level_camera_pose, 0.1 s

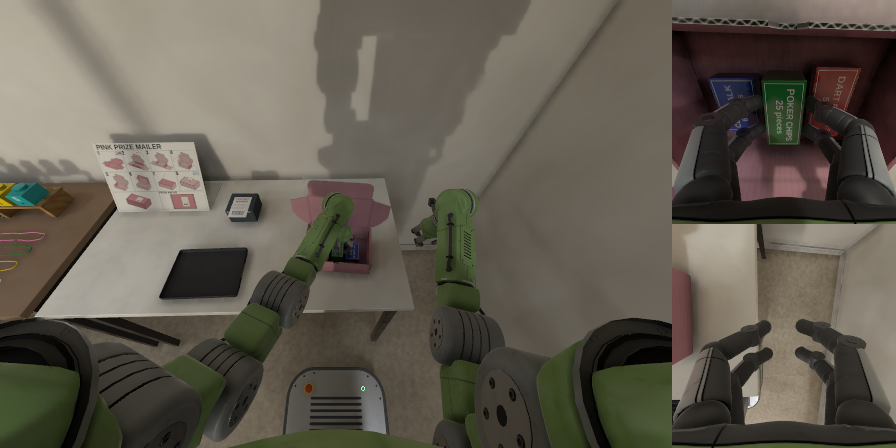R 318 654 444, 8 96 26, 99 -10 8, 26, tips 18 -21 146, 18 21 146, -18 21 146, -18 -22 146. L 7 744 466, 1 100 7, -100 0 9, 43, tips 18 29 147, 18 -30 147, -18 -30 147, -18 30 147. Base. Head 0 52. Camera 793, 0 79 61, 100 0 0
R580663361508596526599490508026t500500500i500500500m500500500r500500500 L502686366501600507400500509043t500500500i500500500m500500500r500500500 B500500500 E500500

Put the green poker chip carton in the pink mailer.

Rt500499501i500501500m500501500 L502686366501600507400500509052t500505500i500495500m500496500r500505500
